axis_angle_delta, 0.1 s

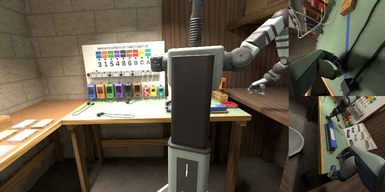R 333 -380 173, 0 0 -100, 42 91 0, 14, tips 14 21 90, 14 58 91, 5 37 62, -9 33 55. L 305 200 14, -31 9 -95, -27 -96 -1, 16, tips 13 -26 104, 20 -54 105, 5 -54 105, -8 -34 54. Base. Camera -820 -64 447, 89 38 -25, 38 -92 -5

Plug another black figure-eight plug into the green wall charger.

right position: 0.0 0.0 0.0; gripper: 1.4; thumb: 0.0 -0.1 0.0; index: 0.0 -0.1 0.0; middle: 0.0 0.0 0.0; ring: 0.0 0.0 0.0
left position: 0.3 1.1 1.1; rotation: -0.90 0.43 -0.04 0.5; gripper: 0.0; thumb: 0.4 -3.0 -1.6; index: -0.2 1.8 -0.7; middle: -0.1 1.6 -0.8; ring: 0.0 0.0 -0.1
base: 0.0 0.0 0.0
